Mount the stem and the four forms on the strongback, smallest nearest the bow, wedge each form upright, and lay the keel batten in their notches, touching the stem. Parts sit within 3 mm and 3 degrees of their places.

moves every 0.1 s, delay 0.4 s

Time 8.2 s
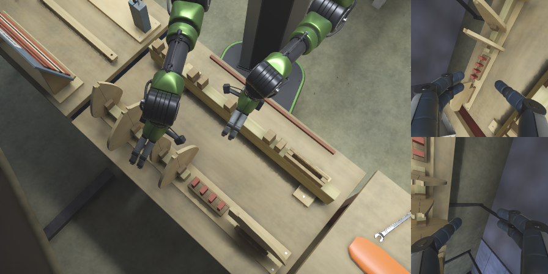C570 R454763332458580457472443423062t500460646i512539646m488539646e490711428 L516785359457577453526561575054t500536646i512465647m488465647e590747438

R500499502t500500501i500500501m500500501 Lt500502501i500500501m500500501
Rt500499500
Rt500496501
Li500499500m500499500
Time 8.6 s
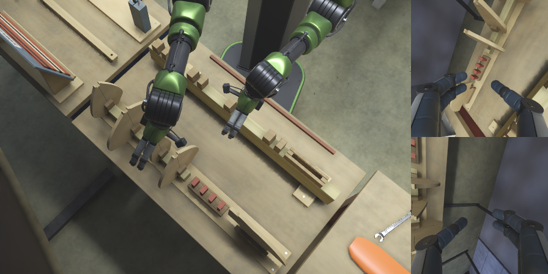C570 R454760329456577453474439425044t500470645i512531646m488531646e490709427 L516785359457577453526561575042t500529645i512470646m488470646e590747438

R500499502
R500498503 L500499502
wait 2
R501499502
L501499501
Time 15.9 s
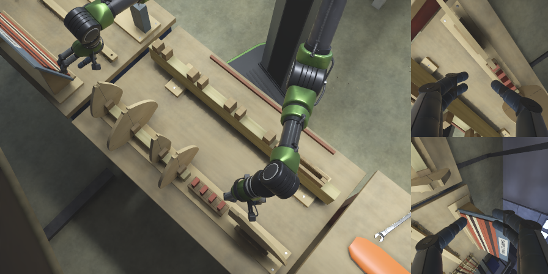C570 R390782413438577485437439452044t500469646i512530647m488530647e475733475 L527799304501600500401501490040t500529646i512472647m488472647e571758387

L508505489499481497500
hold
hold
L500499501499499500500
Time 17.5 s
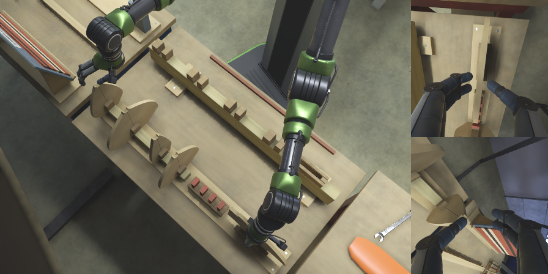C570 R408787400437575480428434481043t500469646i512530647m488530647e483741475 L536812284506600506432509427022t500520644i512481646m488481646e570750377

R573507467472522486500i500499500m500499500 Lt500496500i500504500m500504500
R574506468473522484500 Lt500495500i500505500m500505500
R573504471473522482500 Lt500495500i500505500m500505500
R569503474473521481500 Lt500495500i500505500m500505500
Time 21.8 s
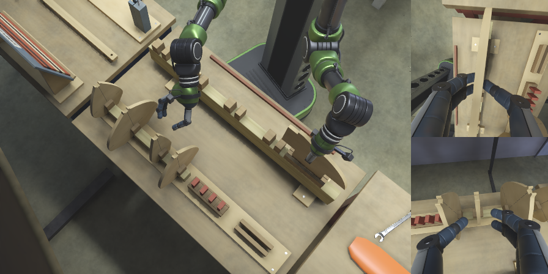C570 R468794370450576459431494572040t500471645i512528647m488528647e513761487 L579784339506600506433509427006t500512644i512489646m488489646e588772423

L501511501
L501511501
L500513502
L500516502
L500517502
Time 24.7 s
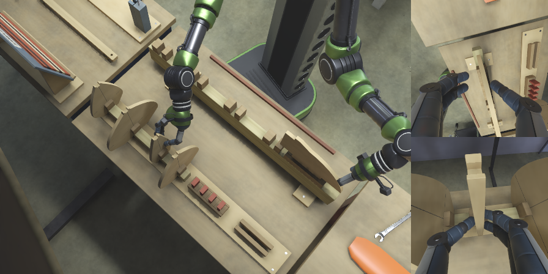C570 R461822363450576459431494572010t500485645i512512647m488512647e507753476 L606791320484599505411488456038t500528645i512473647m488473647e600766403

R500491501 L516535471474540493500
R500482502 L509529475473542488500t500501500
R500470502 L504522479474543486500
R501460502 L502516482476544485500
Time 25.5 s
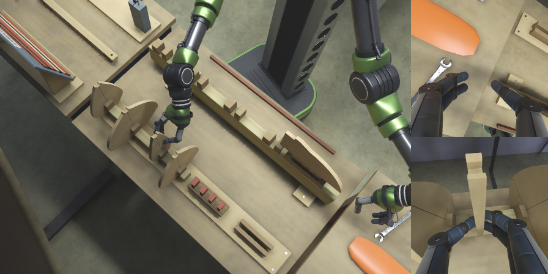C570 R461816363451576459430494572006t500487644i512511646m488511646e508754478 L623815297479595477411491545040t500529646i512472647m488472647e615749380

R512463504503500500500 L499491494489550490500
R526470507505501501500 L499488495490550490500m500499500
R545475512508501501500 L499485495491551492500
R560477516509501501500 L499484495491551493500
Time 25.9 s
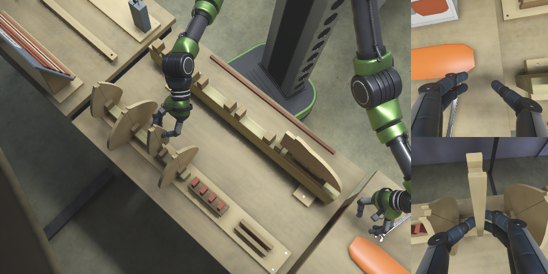C570 R461801363450576459431493572006t500488644i512511646m488511646e509756480 L623817292479593469447516583041t500529646i512472647m488472647e613744374

R570478517508501501500 L499483495492552494500
R575479515507501501500 L499482494493552494500
R578483510504501500500 L498480493493552495500
R579486504 L497480493494551495500
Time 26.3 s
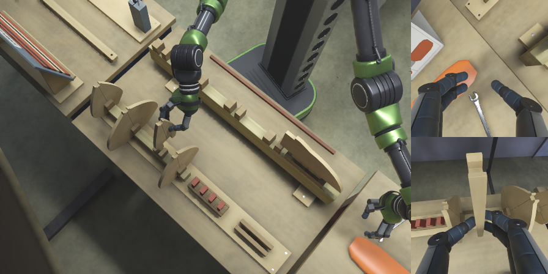C570 R468792365449578463431490572006t500488644i512511646m488511646e512757480 L623814289473592471495529596041t500529646i512471647m488472647e611740369

R580490499499501499500 L497479493494551496500
R580491495497500498500 L497480494494552497500
R581492494495499497500 L498480495495552498500
R580492493494499497500 L498479495495552499500
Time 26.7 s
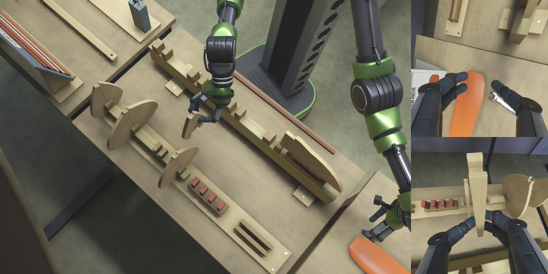C570 R495785369448580470432483571006t500488644i512511646m488511646e521760482 L622808287463592484556536575041t500529646i512471647m488471647e609737366

R580493494494499496500 L498479495495552500500
R579493494494499496500 L499479495496552502500
R578494498494499498500 L499478495497550503500
R573497501494499500500 L499478496497547504500
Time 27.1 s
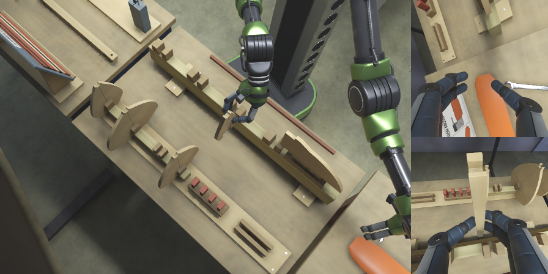C570 R521782367450580467432487572006t500488644i512511646m488511646e531760482 L621802284461592500588537529041t500529646i512471647m488471647e606735364

R559504505495499502500 L498480497498539504500
R543509507497499504500 L499483498499531504500
R524509507 L499488499499519503500
R511505505
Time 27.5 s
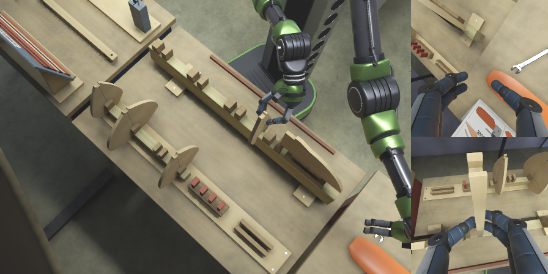C570 R547781365453579462431494572006t500488644i512511646m488511646e540758481 L621795283465592519588539474041t500529646i512471647m488471647e605733362

Rt500519491i500483492
hold
hold
R501509500499500501500
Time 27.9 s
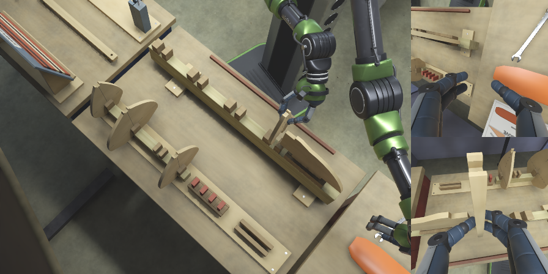C570 R560783366450577459431493572006t500488644i512511646m488511646e546758482 L621791282469591528574542447041t500529646i512471647m488471647e605731360

R502520499498501502500
R502532499
R502536500
R501534501
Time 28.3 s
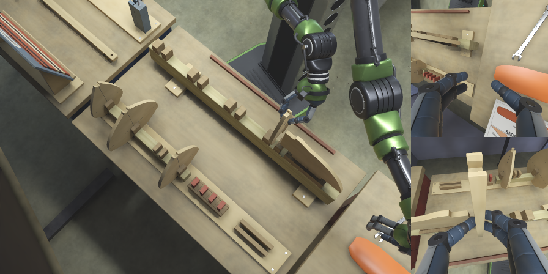C570 R561784367450576459431493572006t500488644i512511646m488511646e547758482 L620790281469591529572542445041t500529646i512471647m488471647e605731360

R501529501
R501525501
R502523501
R502522500
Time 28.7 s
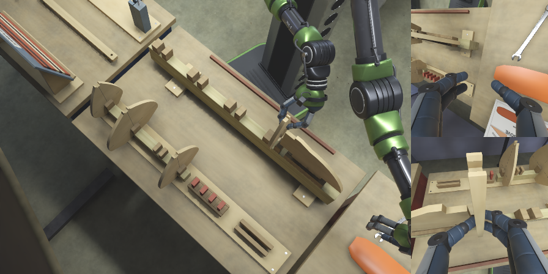C570 R561793366448575458431493572006t500488644i512511646m488511646e547758483 L620791281469591529572542445041t500529646i512471647m488471647e605731360

R502522500
R502520500
R502516501
R501510501
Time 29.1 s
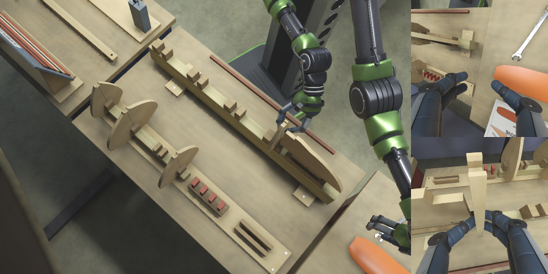C570 R561801366448575458431493572006t500488644i512511646m488511646e547759483 L620790282469591529572542445041t500529646i512471647m488471647e605731360

hold
hold
hold
hold
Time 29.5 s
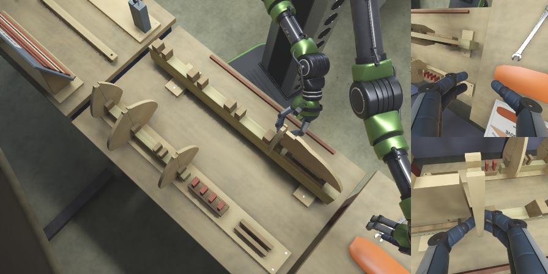C570 R562809365448575458431493572006t500488644i512511646m488511646e547758482 L620791281469591529572542445041t500529646i512471647m488471647e605731360

R500500501t500510496i500491496m500491496
Rt500499500i500499500m500499500
R500499501t500498500i500501500m500501500
R501497502t500497500i500502500m500502500
R506490507t500497500i500504500m500503500
R511481514501499500500t500492501i500510500m500509500
R509475525502497500500t500488501i500513500m500513500
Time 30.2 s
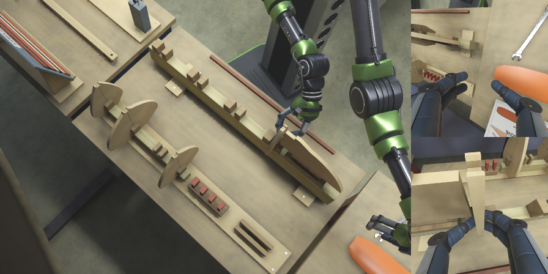C570 R562809365448575458431493572007t500487644i512512646m488512646e547758482 L620790282469591529572542445041t500529646i512471647m488471647e605731360

R500475534504496500500
R481480538505496499500
R463485536506497499500i500503500
R444491529506498500500t500499500
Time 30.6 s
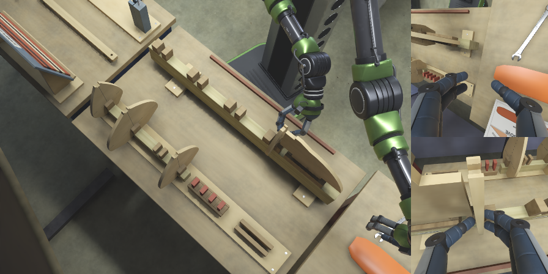C570 R563808366449575458431493572014t500484644i512514646m488514646e548759483 L620791281469591529572542445041t500529646i512471647m488471647e605731360

R432495521505500500500t500499500m500501500
R425497516505501500500
R423498513504502500500
R422498513503502501500
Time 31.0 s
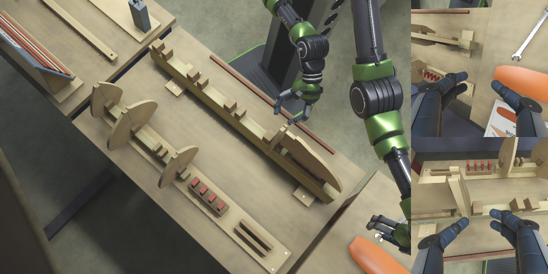C570 R560800377451577459428490569037t500473645i512526647m488526647e543764493 L621790282469591529572542445041t500529646i512471647m488471647e605731360

R422498514503502501500
R422497515
R422497516502502501500i500501500
R423497517
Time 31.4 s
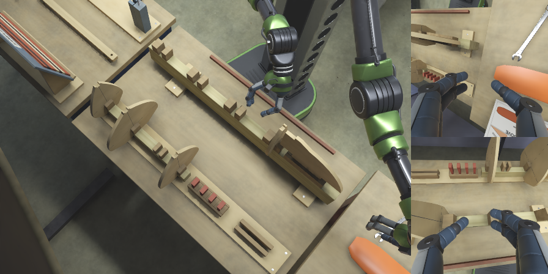C570 R540799383452580463428487568038t500472645i512527647m488527647e535768499 L620791282469591529572542445041t500529646i512471647m488471647e605731360

R423496517501502500500
R423496518
R423496519500502500500
R424496519
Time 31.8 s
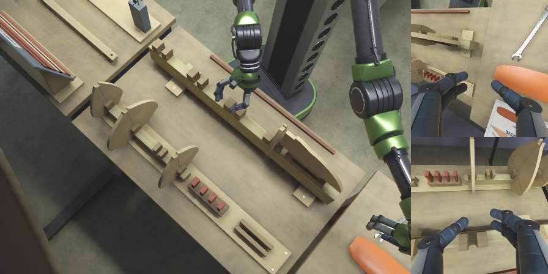C570 R511798388451580467429485569038t500472645i512527647m488527647e528769503 L620790282469591529572542445041t500529646i512471647m488471647e605731360

R424496520499502501500
R424495521498502501500
R424495522
R424494523497501501500
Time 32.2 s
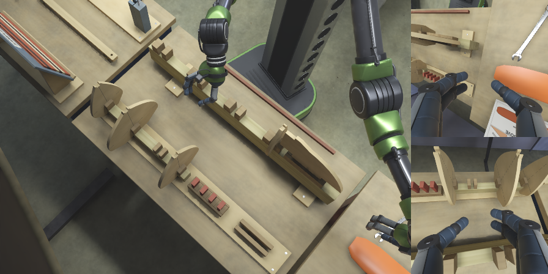C570 R489798392451581468430484569039t500472645i512528647m488527647e522770505 L620791282469591529572542445041t500529646i512471647m488471647e606731360

R424494524497501500500
R425493526496501500500
R425492526496500500500
R428493527495500500500
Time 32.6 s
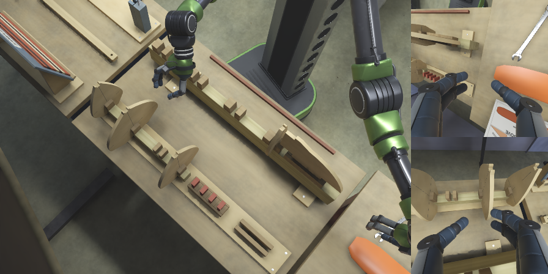C570 R460796399450580468431485571039t500472645i512528647m488527647e515769505 L620790282469591529572542445041t500529646i512471647m488471647e606731360

R432494525494499500500
R444499520494499500500
R457503514495499500500
R475503508
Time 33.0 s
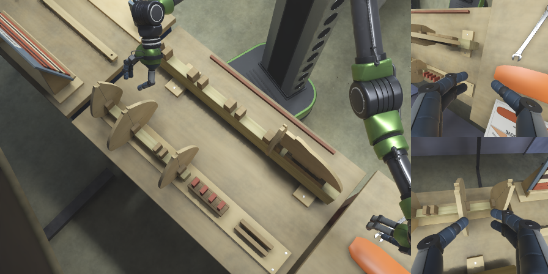C570 R436795407450579465432488572039t500472645i512528647m488527647e506767504 L620790282469591529572542445041t500529646i512471647m488471647e606731360

R488501504
hold
hold
hold
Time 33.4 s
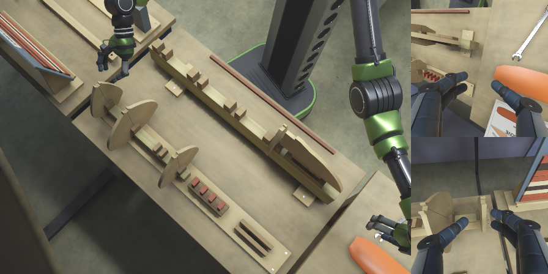C570 R416794413451577460431493572039t500472645i512528647m488527647e496764503 L620790282469591529572542445041t500529646i512471647m488471647e606731360

hold
R496511497t500505500i500495500m500495500
R492523492
R488534487i500495500m500495500
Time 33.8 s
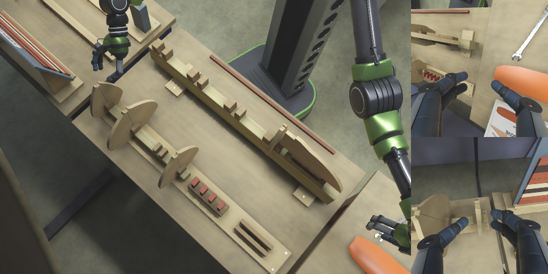C570 R413794414450576459431494572039t500472645i512528647m488527647e495763503 L620791282469591529572542445041t500529646i512471647m488471647e606730360

R486538485t500505500i500495500m500495500
R487537486500500501500t500502500i500498500m500498500
R488532488t500509497i500493498m500494498
R493521493t500505500i500495500m500495500
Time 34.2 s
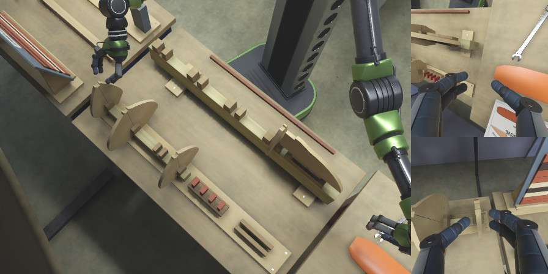C570 R411799412450576459431494572031t500476645i512524647m488523647e494762502 L620790282469591528572542445041t500529646i512471647m488471647e606731360

hold
Rt500501502i500497501m500497501
R500500501t500503500i500496500m500496500
Rt500504500i500495500m500495500
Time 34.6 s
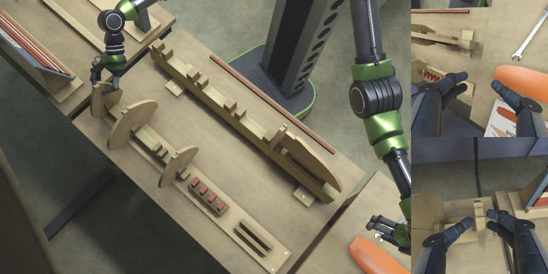C570 R407810407450576459431493572023t500480645i512520646m488520646e489758498 L620791281469591529572542445041t500529646i512471647m488471647e606731360

Rt500505500i500495500m500495500
Rt500502500i500495500m500495500
Rt500504498i500496498m500496498
Rt500513493i500490495m500490495
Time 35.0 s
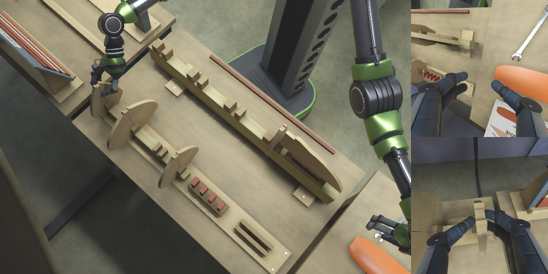C570 R406812406450576459431493572012t500485645i512514646m488514646e488757497 L620790282469591529572542445041t500529646i512471647m488471647e606731360

Rt500521489i500485493m500485493
Rt500522489i500484493m500484493
Ri500484493
Rt500520490
R501497502
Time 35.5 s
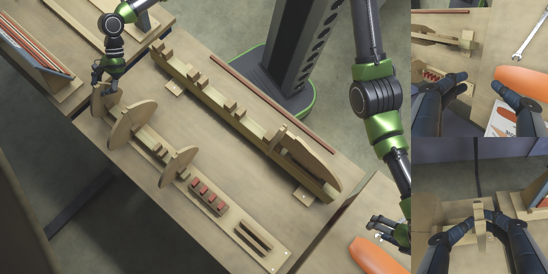C570 R406812406450576459431493572008t500486645i512512647m488512647e488757497 L620790282469591529572542445041t500529646i512471647m488471647e606731360

R501491502
R500482502
R500469501
R500459501
R501451501
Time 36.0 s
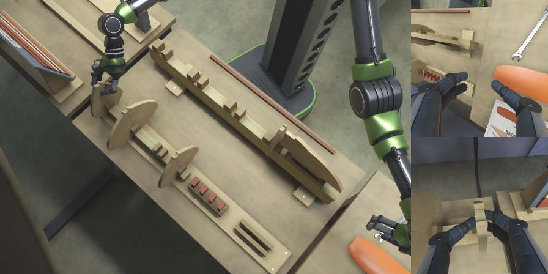C570 R406813406450576459431493572006t500488644i512511646m488511646e488757497 L620790282469591529572542445041t500529646i512471647m488471647e606731360

R501449502
R501450502
R504454501500501500500
R518459501501501501500
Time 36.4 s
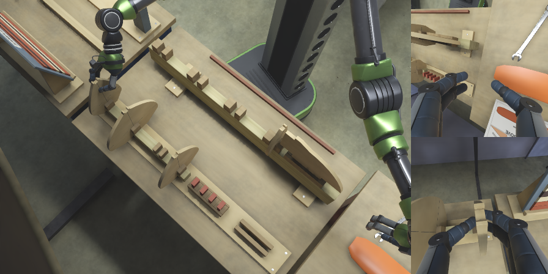C570 R406807406450576459431493572006t500488644i512511646m488511646e488758497 L620790282469591529572542445041t500529646i512471647m488471647e606731360

R535463500503501501500
R554467501504501502500m500483492
R567468501504501502500
R575470501503501502500
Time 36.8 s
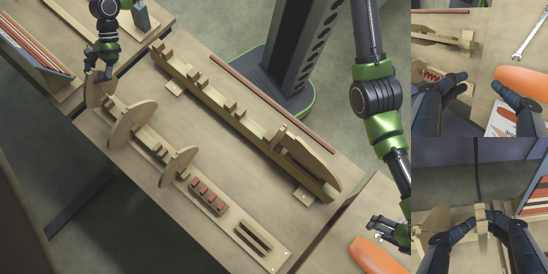C570 R406789406450576459431493572006t500488644i512511646m488511646e488757497 L620790282469591529572542445041t500529646i512471647m488471647e606731360

R578472500503501501500
R579478498
R580484495
R581491491
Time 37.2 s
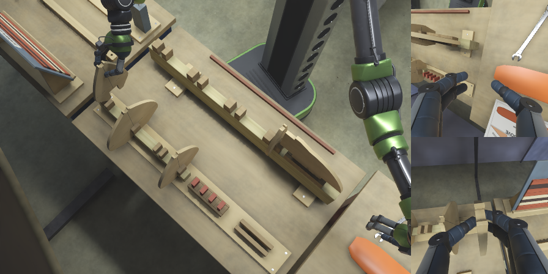C570 R420778406448577462432489572006t500488644i512511646m488511646e496761498 L620791282469591529572542445041t500529646i512471647m488471647e606731360

R581495488500500499500
R581498487499499499500
R581500486499499498500
R581503487498499498500
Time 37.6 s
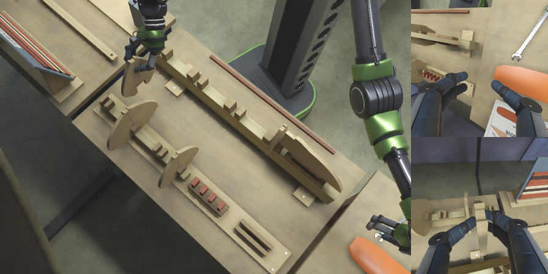C570 R446770405447577465433486573006t500488644i512511646m488511646e507766500 L620790282469591529572542445041t500529646i512471647m488471647e606731360

R581503487498499498500
R581504489498498498500
R581503489497498498500
R579504491
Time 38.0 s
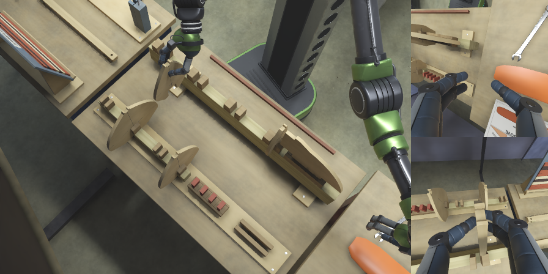C570 R473769401447577464432487572006t500488644i512511646m488511646e517768502 L620791282469591529572542445041t500529646i512471647m488471647e606731360

R575504492497499499500
R562506495497500500500
R546508497497500500500
R526507499
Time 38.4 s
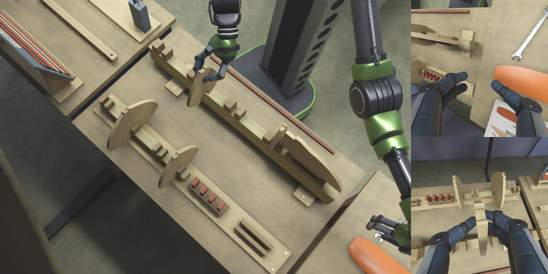C570 R499770396449577462431490572006t500488644i512511646m488511646e525769504 L620790282469591529572542445041t500529646i512471647m488471647e605731360

R512504501
hold
hold
hold
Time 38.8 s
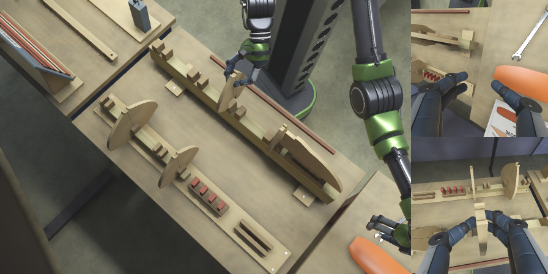C570 R521772393449576460431492572006t500488644i512511646m488511646e531770504 L621791281469591529572542445041t500529646i512471647m488471647e605731360

hold
R502509500
R503520498501501501500
R503532498
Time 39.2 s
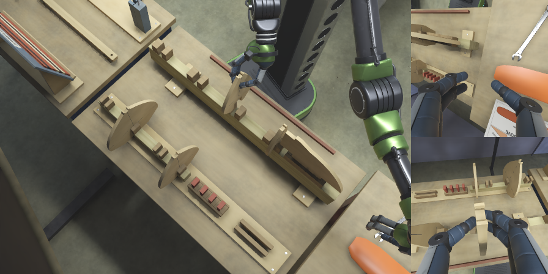C570 R523774393450576459431493572006t500488644i512511646m488511646e531770505 L620790282469591529572542445041t500529646i512471647m488471647e605731360

R502536499
R501534501
R501529502
R501524502t500519491i500483492
R502522501
